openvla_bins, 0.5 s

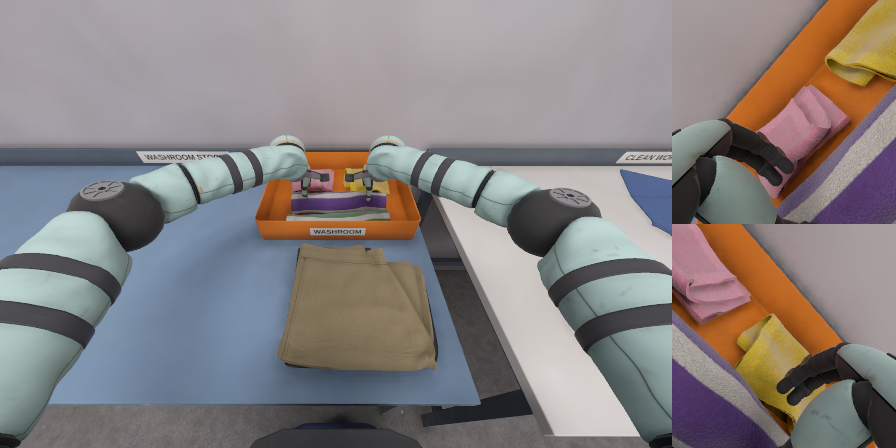R 94 -102 674, 0 64 77, 0 -77 64, 55, tips 13 5 105, 17 73 105, 3 73 106. L -89 -103 672, 0 63 77, 0 77 -63, 43, tips 13 -12 104, 18 -68 105, 3 -67 105. Base. Head 0 34. Camera 1297, 0 -69 -72

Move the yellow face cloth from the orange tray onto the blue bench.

128 105 91 128 128 128 174 128 128 128 128 128 128 128 128 128 128 105 91 128 128 128 172 128 128 128 128 128 128 128 128 128 128 128 128 128 128
